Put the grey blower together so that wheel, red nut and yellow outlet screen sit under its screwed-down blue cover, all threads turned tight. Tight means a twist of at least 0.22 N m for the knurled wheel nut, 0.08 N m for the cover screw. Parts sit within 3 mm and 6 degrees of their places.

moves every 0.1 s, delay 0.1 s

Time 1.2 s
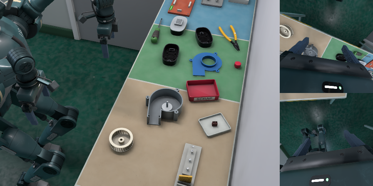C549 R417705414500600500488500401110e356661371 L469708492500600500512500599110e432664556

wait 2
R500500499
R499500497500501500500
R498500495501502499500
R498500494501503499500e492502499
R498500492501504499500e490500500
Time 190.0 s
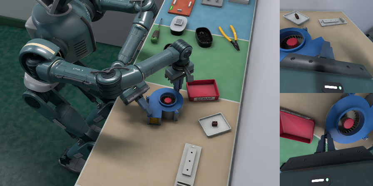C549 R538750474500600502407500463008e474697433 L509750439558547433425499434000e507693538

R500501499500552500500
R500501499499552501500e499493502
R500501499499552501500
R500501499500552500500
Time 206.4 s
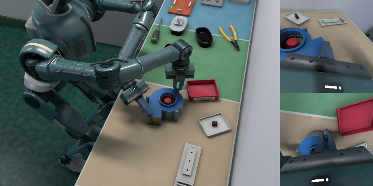C549 R538750474499600501599500513014e474690435 L509750439558547433425499434000e507693538

R501500500501444500500e500502499
R501500500501445500500
R500500499500445500500
R500501499500445500500
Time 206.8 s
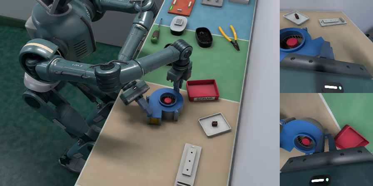C549 R538750474500600502547499588014e474692435 L509750439558547433425499434000e507693538

R500501500500445500500
R501500500500444500500
R500500500500445500500
R500501500500445500500
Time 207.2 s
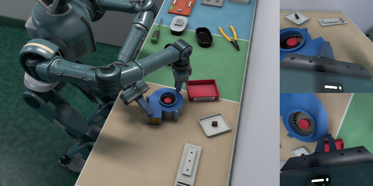C549 R538750474500600501467499594014e474694434 L509750439558547433425499434000e507693537

R500501499500445500500
R500500499501445500500
R500500500501444500500
R500501500500444500500
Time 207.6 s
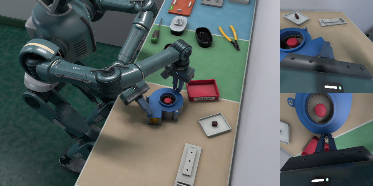C549 R538750473500600502413499549014e474696434 L509750439558547433425499434000e507693537

R501501500500445500500
R501500500500445500500
R500500500500444500500
R500500500500444500500
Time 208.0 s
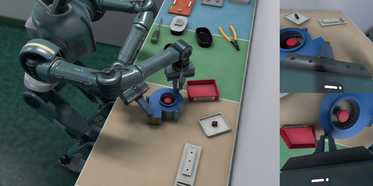C549 R538750474500600502409501458014e474698433 L509750439558547433425499434000e507693537

R500501500500445500500
R500501500500444500500
R500501500500444500500
R501500500500444500500
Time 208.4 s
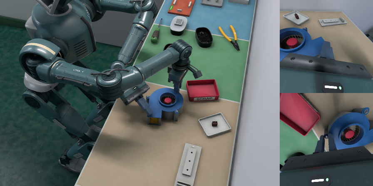C549 R538750474500600502460502408014e475699433 L509750439558547433425499434000e507693537

R501500500500445500500
R500501500500448500495
R500501500500469500500
R500501500500494500497
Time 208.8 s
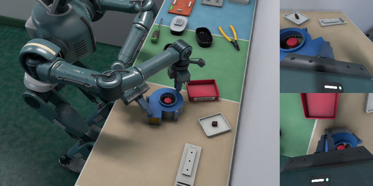C549 R538750474500600502537502407009e475700433 L509750439558547433425499434000e507693537

R500501500500521501500e499494501
R500501500500541501497
R500501500499550500500
R500501499500552500500
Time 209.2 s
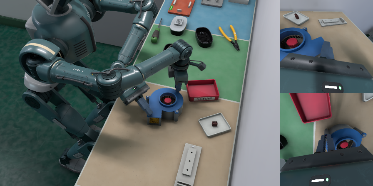C549 R538750474499600502497502400008e475698434 L509750439558547433425499434000e507694538

R500501499500552500500
R500501499500552500500
R500501500500552500500
R500501499500552500500
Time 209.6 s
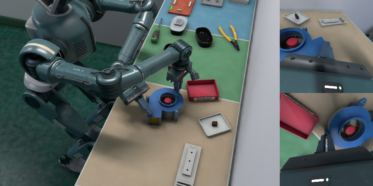C549 R538750474500600502422501438008e474698433 L509750439558547433425499434000e507693538

R500501499500552500500
R500501499500551501500
R500501499500552501500
R500501499499552500500
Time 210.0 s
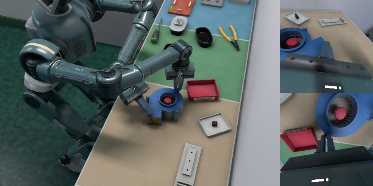C549 R538750474499600502401499511008e475697434 L509750439558547433425499434000e507693538

R500501500499552500500
R500501500500553500500
R500501500500553500500
R500501499500553500500e500494501
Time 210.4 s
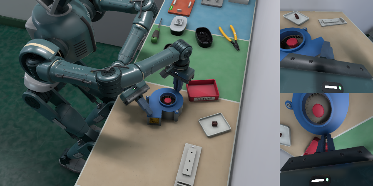C549 R538750474500600501430499571008e474696434 L509750439558547433425499434000e507693538

R501501500500552500500
R501501500500553500500
R500501499500553500500
R500500499500553500500
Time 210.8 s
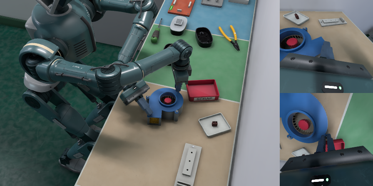C549 R538750474499600502500498600008e474694434 L509750439558547433425499434000e507693538

R500501500500552500500
R501501499499552500500
R500501499500552500500
R500501499500553500500e500493502
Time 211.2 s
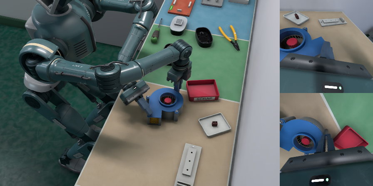C549 R538750474500600501570499572008e474693435 L509750439558547433425499434000e507693538

R500501499500553501500
R500501499500553501500
R500501500499553500500
R500501500499553500500
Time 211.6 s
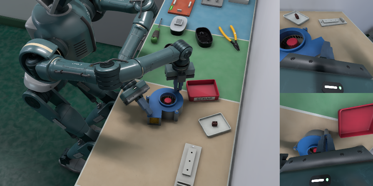C549 R538750474500600502600500501008e474690435 L509750439558547433425499434000e507693538

R500501500500552500500
R500501500500549500500
R500501500500530500500
R500501500500511500500
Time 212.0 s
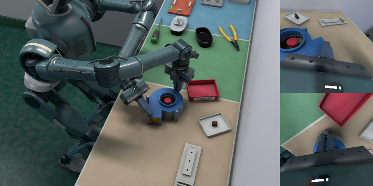C549 R538751474500600501576501435008e474688436 L509750439558547433425499434000e507693537

hold
hold
R500501500500500500506
R500501500500495500500
R500501500501476501500
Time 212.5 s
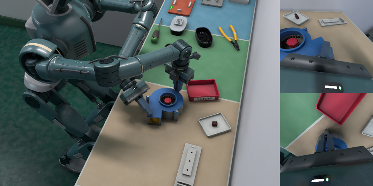C549 R538751474500600501574501433013e474688436 L509750439558547433425499434000e507693537

R501500500501458501500
R501499499500449500500
R501499499500448499500
R500500500500447500500
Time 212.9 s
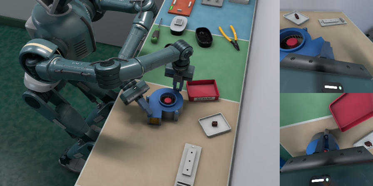C549 R538750474499600501598501480014e474690436 L509750439558547433425499434000e507693538

R500500500500447500500
R500500500500447500500
R500500500500447500500
R500501500500447500500
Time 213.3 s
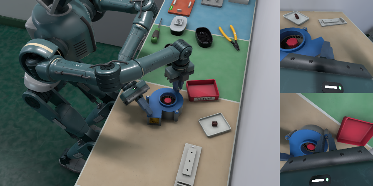C549 R538750474500600501577499564014e474692435 L509750439558547433425499434000e507693537

R501501499500447500500
R501500499501447500500
R501500500500448500500e500501500
R500500500500448500500
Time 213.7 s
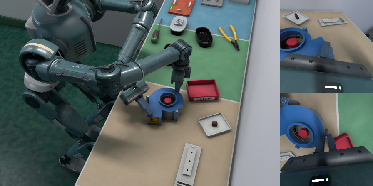C549 R538750474500600502518498598014e474694434 L509750439558547433425499434000e507693537

R500500500500446501500
R500501499500447501500
R500501500500448500500
R500501500501447500500
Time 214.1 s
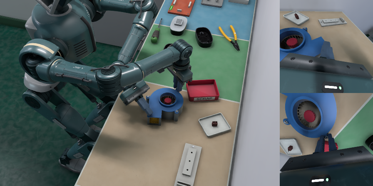C549 R538750474499600501435499576014e474696434 L509750439558547433425499434000e507693538

R500501500501451500494
R501501499500470500500
R501500500500494500500
R500500500500522500497
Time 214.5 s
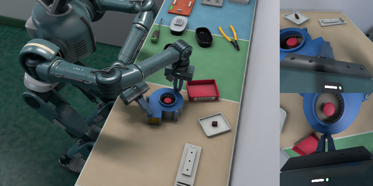C549 R538750474499600501405499530008e475697434 L509750439558547433425499434000e507693538

R500500500500543500500
R500500499500552500497
R500500500500554500500e500492502
R501500500500554500500
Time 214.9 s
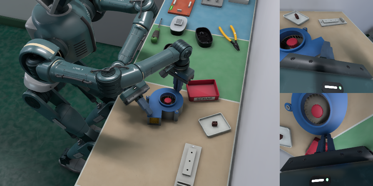C549 R538750474500600502440498580008e474695434 L509750439558547433425499434000e507693538

R501500500500555500500
R500500499500555500500
R500500499500555500500
R500500499499554500500
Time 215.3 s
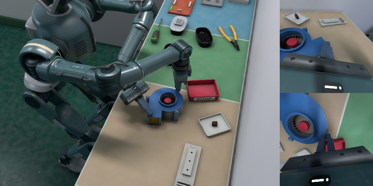C549 R538750474500600502506498600008e474693434 L509750439558547433425499434000e507693538

R500500500499555500500
R500500500500554500500
R500500500500554500500
R500500499500554500500
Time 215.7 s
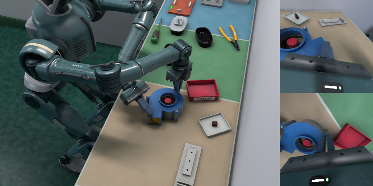C549 R538750474500600502582499557008e474691435 L509750439558547433425499434000e507693538

R500500499500555501500
R500500498500556501500
R499500498499553501500e499492503
R499500499499546500500
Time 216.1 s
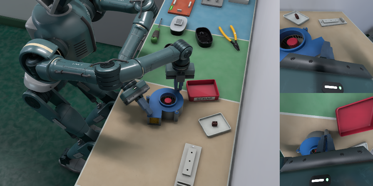C549 R538750474500600502598501480008e474689436 L509750439558547433425499434000e507693538

R498500500500538500500
R499500500500527501500
R499500500500517501500
R500500500500508500500
